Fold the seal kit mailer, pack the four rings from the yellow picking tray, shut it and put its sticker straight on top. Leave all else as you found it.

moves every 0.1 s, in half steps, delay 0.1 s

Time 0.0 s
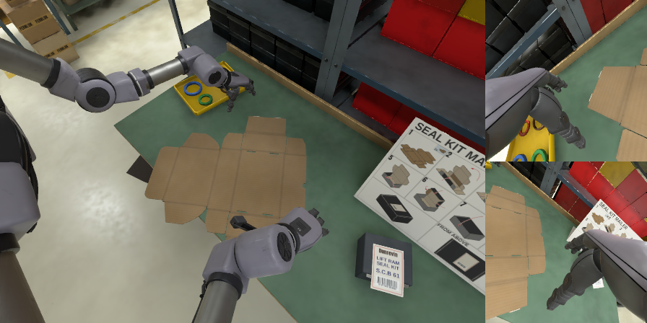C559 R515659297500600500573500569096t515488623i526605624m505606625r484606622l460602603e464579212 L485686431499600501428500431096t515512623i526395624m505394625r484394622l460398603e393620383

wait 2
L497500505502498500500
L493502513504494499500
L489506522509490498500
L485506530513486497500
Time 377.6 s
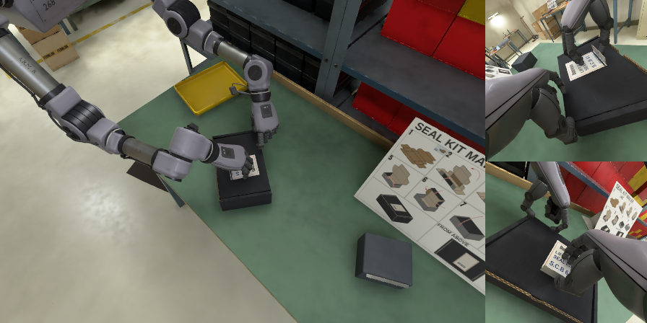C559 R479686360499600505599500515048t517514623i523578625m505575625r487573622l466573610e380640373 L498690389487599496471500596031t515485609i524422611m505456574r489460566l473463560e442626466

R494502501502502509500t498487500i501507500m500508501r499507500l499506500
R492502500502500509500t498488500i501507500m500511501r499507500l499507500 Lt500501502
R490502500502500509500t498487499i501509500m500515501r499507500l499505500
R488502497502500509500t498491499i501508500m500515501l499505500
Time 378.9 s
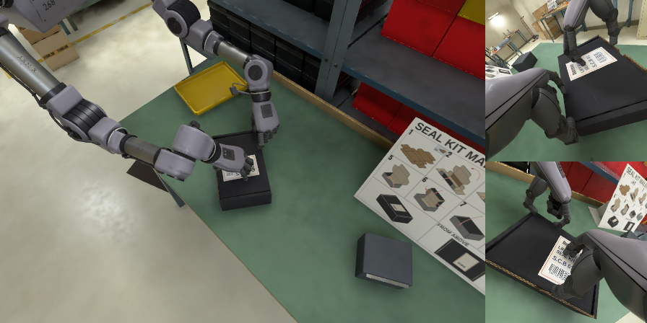C559 R476684360487599508598512514069t515506624i524588625m505593625r486587622l463588609e382637372 L499690389487599496471500596031t516485609i524422611m505456574r489460566l473463560e442626466

R439510489502504502500
R431510489500504502500m500495501 Li500500501
R440510505499504504500m500491501
R458510532501502504500m500489501 Lt499501502
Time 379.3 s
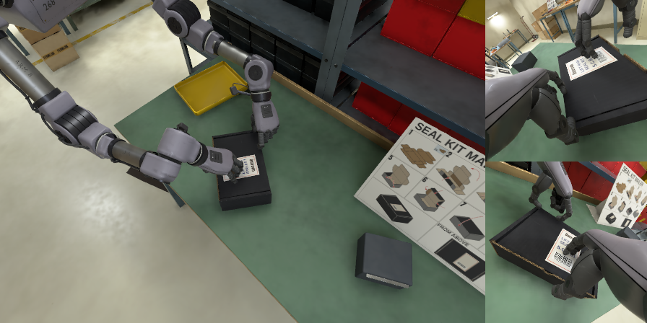C559 R465684358489599508599510512073t515506624i524588625m505600625r486587622l463588610e369643371 L499690389487599496471500596031t516485609i524421611m505456574r489460566l473463560e442626466

R486510544m500489501
R518508541m500491500 Lt499501502
R543506530
R555504520
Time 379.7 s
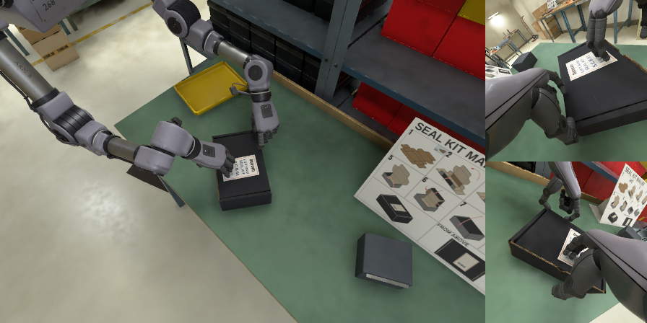C559 R465685365488599509599512511064t515506624i524588625m505584625r486587622l463588610e373644376 L499690389487599496471500596031t515485609i524422611m505456574r489460566l473463560e442626466

R559502513m500505501
R559500511m500506501
R558500506m500508501r500501500
R554502497m500508501
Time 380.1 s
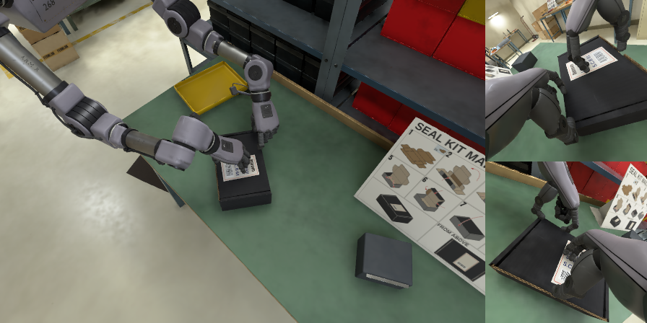C559 R477685367487599509599512511064t515506624i524588625m505583625r486587622l463588610e382639377 L499690389487599496471500596031t515485609i524422611m505456574r489460566l473463560e442626466

R537502479m500509501
R513504460m500509501
R483506457m500508501
R453506472m500506501
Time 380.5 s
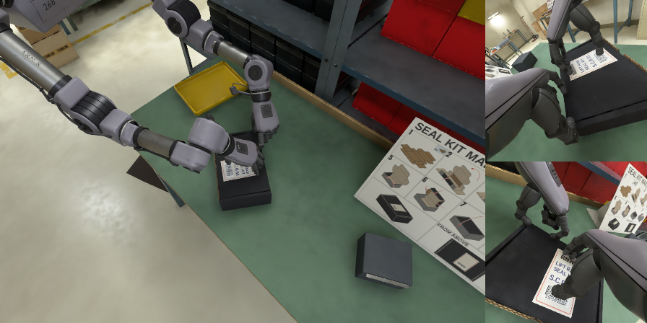C559 R485684361487599509599512511068t515506624i524588625m505591625r486588622l463588610e390632372 L499690389487599496471500596031t516485609i524422611m505456574r489460566l473463560e442626466

R435510486
R430510491m500498501
R444510494m500496501
R469508500m500494501
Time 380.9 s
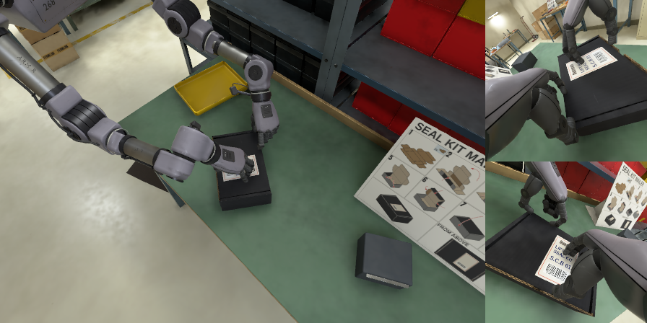C559 R475684358488599509599511511071t515506624i524588625m505597625r486588622l463588610e380638371 L499690389487599496471500596031t515485609i524422611m505456574r489460566l473463560e442626466

R487508501m500492500
Rm500492500
Rm500492500
R492486500 L492492509500502500500t499505506i500496506
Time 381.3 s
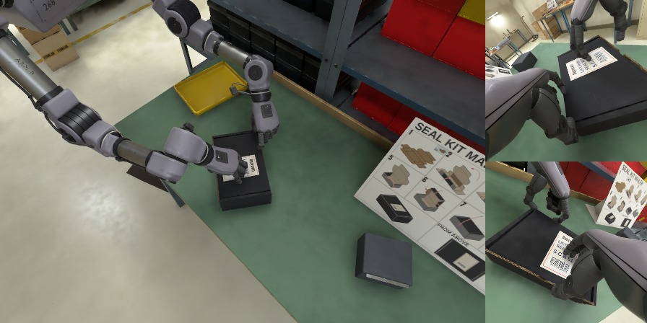C559 R472684358488599509599511511068t515506624i524588625m505591625r486588622l463588610e378640371 L499690389487599496471500596031t515485609i524422611m505456574r489460566l473463560e442626466

R490448500m500496500 L488450516500506500500t499509510i500494509
R483420492t500496500i500503500m500504500r500504500l499503499 L488414528498508502500t500511512i501489513
R467418481t500493500i501507500m500510500r499507500l499506498 L488404548t501507509i501494509
R446432474t500491500i501509500m500511500r499509500l498507497 L480416565i500495505
